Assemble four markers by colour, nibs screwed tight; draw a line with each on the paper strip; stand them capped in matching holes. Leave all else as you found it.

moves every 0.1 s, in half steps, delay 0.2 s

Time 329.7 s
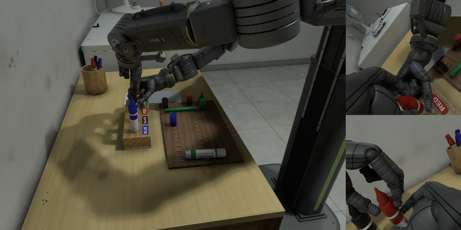C532 R471593417467533412406499535013t513520604i513555605m505537553r492536547l482535543e554572505 L471583416488599499508500400022t516479604i520443606m504446605r492466549l482466543e535520353

Rt500500501m500500505r500498505l500499504 Lt498500500r500501503
R504496506t500501500m500500504r500499504l500499503 L504492502r500500502l500500501
R508492515502500501500t500501500m500500502r500499504 L504480500r500500502l500500501
R514486525512494504500 L511462497501500498500m500499500r500499502l501501503
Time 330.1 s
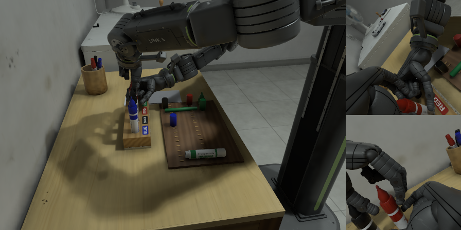C532 R471593417467533412406499535020t513516605i513561605m505536560r492535551l482534547e554572505 L471583416488599499508500400029t513482604i520440605m505440605r492467552l482467547e535520353

R521482533523484507500l501500501 L518444491501500494500
R529480535543468513500 L534446473500500487500
R538482531560456519500l500500501 L553462449501500480500
R551486524570444525500e410398589 L570492424502500474500e540492440
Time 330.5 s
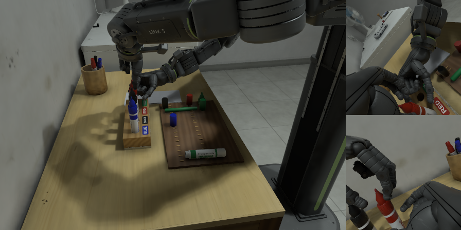C532 R473591421470540413405494530019t513517605i513561605m505536562r492534555l482533549e552570511 L473577415490599499508500400029t513482604i520440605m505440605r492466555l482468550e536517351

R565492518575438529500e411390573 L587520405503500472500e553504431
R577498517578434533500e419390557 L595542394502500474500e563512429
R585502514577430535500 L599554389501502476500e569522432
R590504512574428536500 L599562391502502479500e573522436
